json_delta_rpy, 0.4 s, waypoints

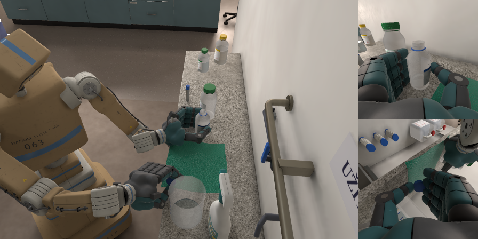R 618 259 922, -4 84 -55, -50 46 73, 22, tips 0 -25 179, 43 23 183, 14 23 183, -14 23 183, -43 23 183. L 474 544 923, 18 98 -10, 98 -18 -2, 54, tips 0 44 180, 43 -36 183, 14 -36 183, -14 -36 183, -43 -36 183. Camera 1040 -38 1735, -55 45 -70, 64 77 0

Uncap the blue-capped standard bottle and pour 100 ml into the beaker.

{"right": {"position": {"x": 2.0, "y": 8.8, "z": -16.0}, "rotation": {"roll": -0.1, "pitch": -0.3, "yaw": 0.0}, "grip": 0.05, "thumb": {"thumb_x": 0.0, "thumb_y": 18.4, "thumb_z": -6.3}, "index": {"index_x": 0.0, "index_y": -7.8, "index_z": -2.1}, "middle": {"middle_x": 0.0, "middle_y": -11.4, "middle_z": -4.5}, "ring": {"ring_x": 0.0, "ring_y": -10.3, "ring_z": -3.9}, "little": {"little_x": 0.0, "little_y": -7.8, "little_z": -2.1}}, "left": {"position": {"x": -0.5, "y": 0.1, "z": -0.3}, "rotation": {"roll": 0.0, "pitch": 0.1, "yaw": 0.0}, "grip": 0.26, "thumb": {"thumb_x": 0.0, "thumb_y": -27.0, "thumb_z": -6.8}, "index": {"index_x": 0.0, "index_y": 11.8, "index_z": -2.6}, "middle": {"middle_x": 0.0, "middle_y": 11.8, "middle_z": -2.6}, "ring": {"ring_x": 0.0, "ring_y": 11.8, "ring_z": -2.6}, "little": {"little_x": 0.0, "little_y": 11.8, "little_z": -2.6}}}
